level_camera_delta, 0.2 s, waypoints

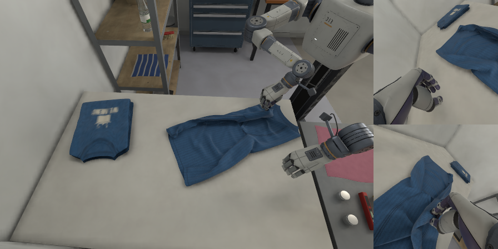R 379 734 565, 0 100 0, -95 0 -31, 1, tips 16 37 124, 22 53 126, 6 53 126, -12 47 122, -27 49 110. L 376 678 248, 0 100 -1, 98 0 19, 16, tips 15 -31 125, 21 -62 125, 4 -62 125, -12 -63 122, -28 -65 109. Base. Camera 1641, -2 84 54, 100 2 0

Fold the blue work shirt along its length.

R501505498500500500499t505540477i496475487m498488493r500500500l500500500 L500500500500500500499t500500499i500500499m500500500l500500500 B500500500
